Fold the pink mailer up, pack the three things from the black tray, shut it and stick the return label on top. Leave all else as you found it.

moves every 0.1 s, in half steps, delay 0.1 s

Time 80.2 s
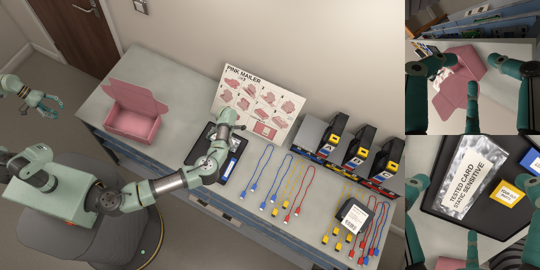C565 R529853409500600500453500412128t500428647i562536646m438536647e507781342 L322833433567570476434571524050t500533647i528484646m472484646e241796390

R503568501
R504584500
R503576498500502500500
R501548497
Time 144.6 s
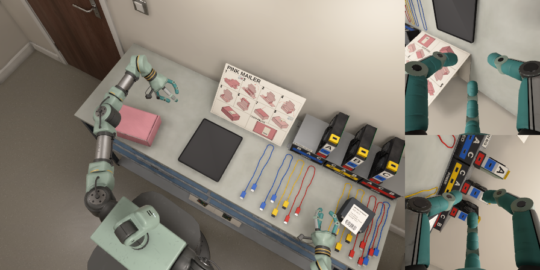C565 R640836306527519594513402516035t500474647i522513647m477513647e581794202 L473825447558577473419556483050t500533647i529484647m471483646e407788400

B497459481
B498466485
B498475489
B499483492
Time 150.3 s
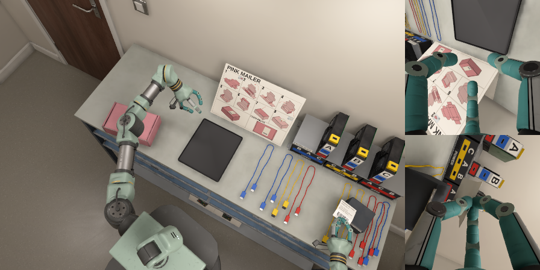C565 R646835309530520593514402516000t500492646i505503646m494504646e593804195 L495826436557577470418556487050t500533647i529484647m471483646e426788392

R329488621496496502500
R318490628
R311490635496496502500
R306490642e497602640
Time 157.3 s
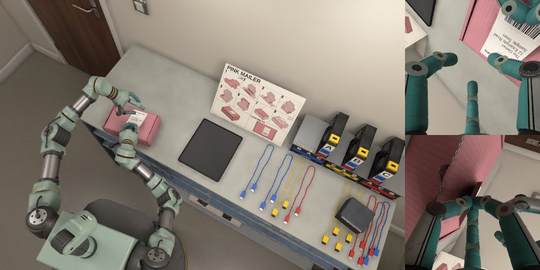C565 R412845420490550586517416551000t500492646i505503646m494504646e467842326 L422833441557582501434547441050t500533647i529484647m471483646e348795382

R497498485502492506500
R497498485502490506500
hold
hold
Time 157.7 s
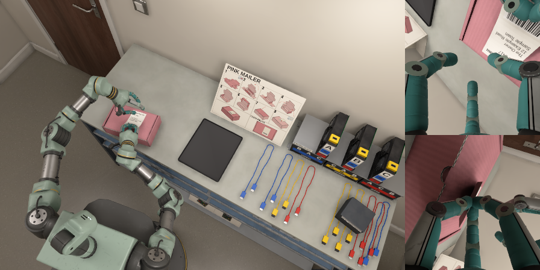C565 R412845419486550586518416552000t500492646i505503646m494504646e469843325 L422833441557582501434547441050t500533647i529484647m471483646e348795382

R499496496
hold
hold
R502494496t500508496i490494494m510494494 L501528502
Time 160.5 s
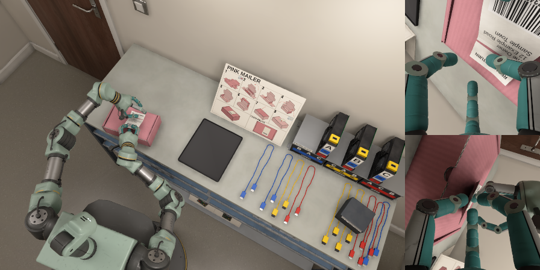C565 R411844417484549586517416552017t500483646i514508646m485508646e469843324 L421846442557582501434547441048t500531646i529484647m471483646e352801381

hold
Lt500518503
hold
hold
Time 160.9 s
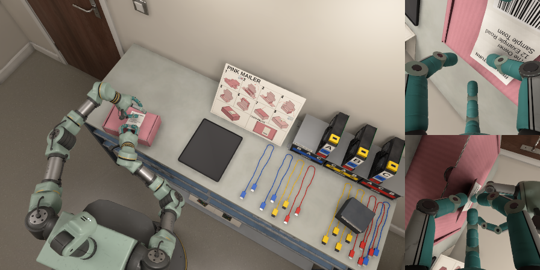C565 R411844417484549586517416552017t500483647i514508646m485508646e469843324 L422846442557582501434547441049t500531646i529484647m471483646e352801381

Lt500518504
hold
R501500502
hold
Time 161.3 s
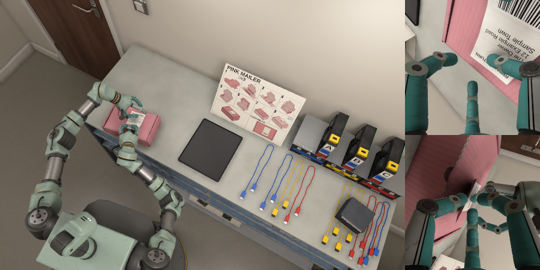C565 R411844417484549586517416552017t500483647i514508646m485508646e469843324 L421846442557582501434547441049t500531646i529484647m471483646e352801381

hold
R502498499
hold
Lt500518503
hold
R500496490t500492500i508504500m493504500
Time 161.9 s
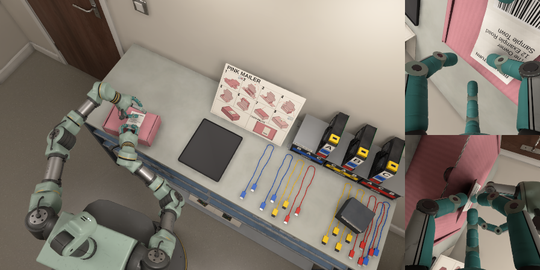C565 R411844417484549586517416552017t500483647i514508646m485508646e469843324 L422846442557582501434547441049t500531646i529484647m471483646e352801381

R499490477t500483500i515509500m485509500e502504496
R497482456t500476500i522512500m479512500e502512489 L499508496
R499474438t500473500i524514500m476514500 L499494496
R509466431t500473500i525515500m475515500 L495484482
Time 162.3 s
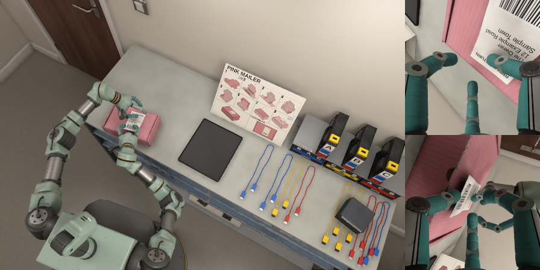C565 R411843413484549586517416552053t500464647i530517647m470517646e469845323 L422846442557582501434547441049t500532646i529484647m471483646e352801381

R524462435504502499500t500480500i519511500m481511500 L484482455
R541460440511502495500 L479496444t500513502
R562458445520502494500 L482518452t500506501
R585456444531504489500e585520461 L491530470t500502500
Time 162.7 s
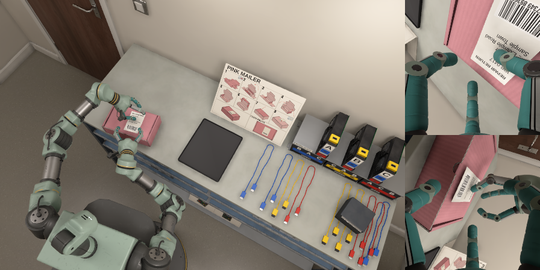C565 R414838404485547587517415549102t500441647i551529647m449529647e472849318 L420844438557582501434547441056t500543648i529484647m471483646e343802380

R610456444540506485500e615518448 L499530484t500502500
R630458442552506481500e642512432 Lt500504501
R650458439562508477500e665506412 L505520494t500506502
R634462448556506479500e650498412 L504508492t500506502
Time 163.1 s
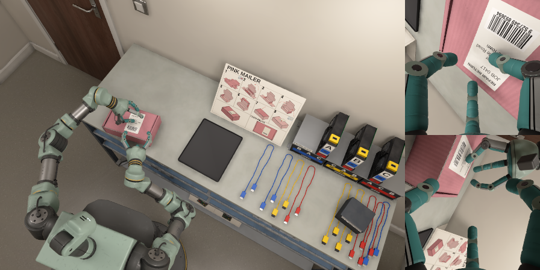C565 R431831396491529595511405529103t500440647i552530647m448530647e491852309 L418846436557582501434547441051t500534646i529484647m471483646e342803379

R592474461540504485500 L503490486t500507503
L497482468
L485482442
R501496494502500499500 L476496434t500504501
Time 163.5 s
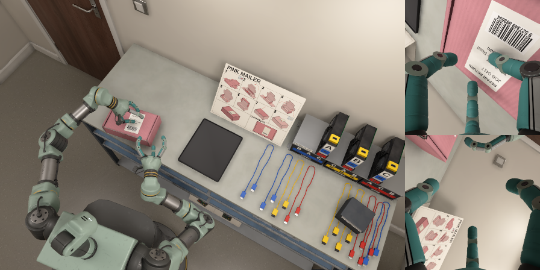C565 R445827391494509599504400509103t500440647i552530647m448530647e504851301 L419845434556583501433546441053t500537648i529484647m471483646e339804378

L480516446t500501500
R499496496 L490528468t500495498
Lt500495498
Lt500498499
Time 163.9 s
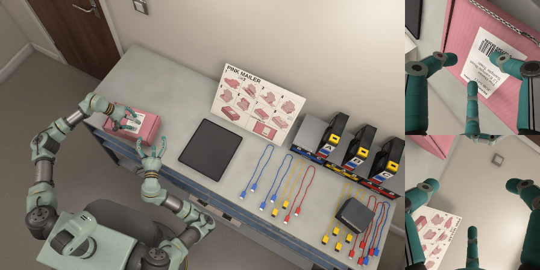C565 R445826390494508599503400509103t500440647i552530647m448530647e504851301 L415846426557582501434547441050t500533646i529484647m471483646e332806376

L506514498
L506496498t500504502
L504470499
L494442502t500507503
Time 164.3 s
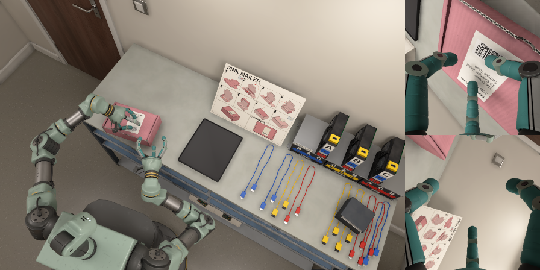C565 R445826390494509599503400509103t500440647i552530647m448530647e504851301 L415847426557582501434546441047t500529645i529484647m471483646e333806376

L477416506t500506502
L452408511t500501500
L432416515t500499499
L415430517
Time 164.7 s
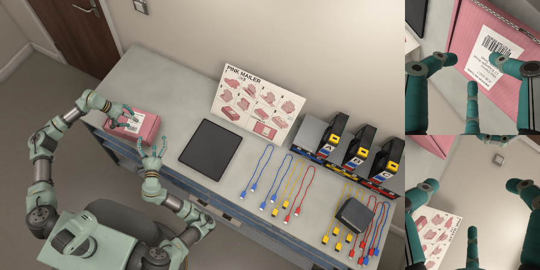C565 R445826391494509599503400509103t500440647i552530647m448530647e504851301 L412836427557582501434547441051t500535647i529484647m471483646e329799376

L401440514t500499500
L389448511
L378454506
L367464501
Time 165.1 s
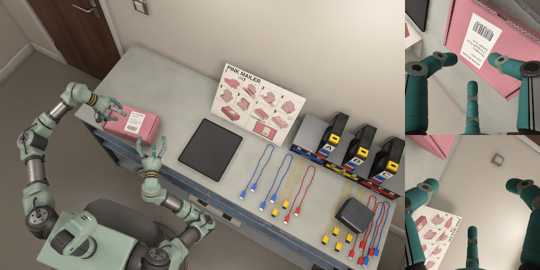C565 R445826391494509599503400509103t500440647i552530647m448530647e504851301 L397828430557582501434547441050t500534647i529484647m471483646e320794373

L355472497
L373480495
L413488497
L458494495500500500500
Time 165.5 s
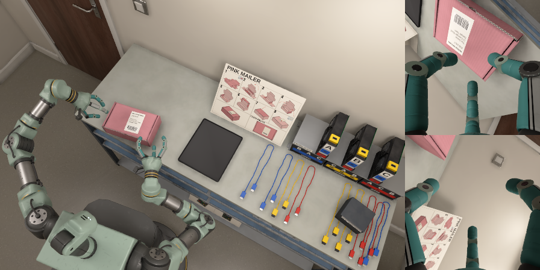C565 R445826391494509599503400509103t500440647i552530647m448530647e504851301 L376824430557582501434547441050t500533647i529484647m471483646e310790368

L488496496
hold
hold
hold
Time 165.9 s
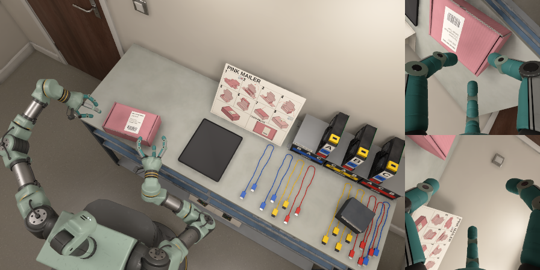C565 R445826391494509599503400509103t500440647i552530647m448530647e504851301 L373824430557582501434547441050t500533647i529484647m471483646e309790367

hold
hold
R499496496
hold
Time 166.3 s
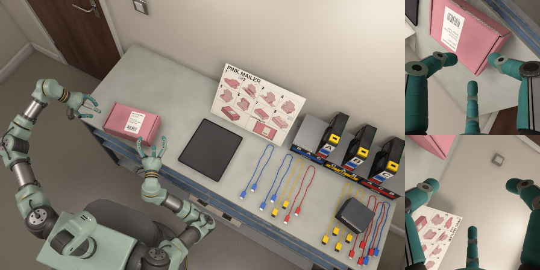C565 R445826391494509599503400509103t500440647i552530647m448530647e504851301 L372823430557582501434547441050t500533647i529484647m471483646e309790367

hold
hold
hold
hold
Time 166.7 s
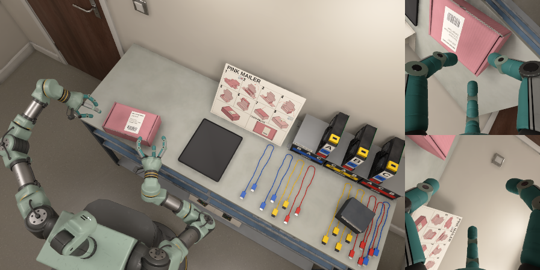C565 R445826390494509599503400509103t500440647i552530647m448530647e504851301 L372823430557582501434547441050t500533647i529484647m471483646e309790367

done
